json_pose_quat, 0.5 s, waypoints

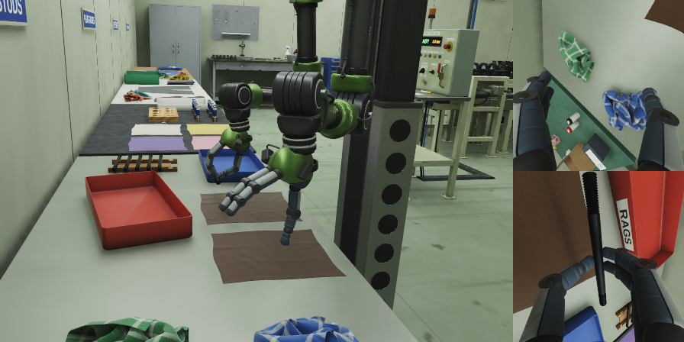R 363 -51 924, 51 2 -86, 86 -4 51, 8, tips 0 -13 144, 12 12 146, -12 12 146. L 355 510 1003, 53 20 -82, -77 -28 -57, 126, tips 0 75 145, 12 -74 147, -12 -74 147. Base. Camera 523 1224 1316, -21 -94 -29, -98 21 4
{"right": {"position": [0.363, -0.051, 0.924], "rotation": [0.177, 0.692, 0.671, 0.200], "gripper": 0.008, "thumb": [0.000, -0.013, 0.144], "index": [0.012, 0.012, 0.146], "middle": [-0.012, 0.012, 0.146]}, "left": {"position": [0.355, 0.510, 1.003], "rotation": [0.246, -0.783, 0.546, -0.169], "gripper": 0.126, "thumb": [0.000, 0.075, 0.145], "index": [0.012, -0.074, 0.147], "middle": [-0.012, -0.074, 0.147]}, "base": [0.000, 0.000, 0.000]}

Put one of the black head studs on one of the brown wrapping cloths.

{"right": {"position": [0.273, 0.140, 0.909], "rotation": [0.117, 0.703, 0.691, 0.119], "gripper": 0.000, "thumb": [0.000, 0.006, 0.135], "index": [0.012, -0.005, 0.139], "middle": [-0.012, -0.005, 0.139]}, "left": {"position": [0.355, 0.511, 1.003]}}
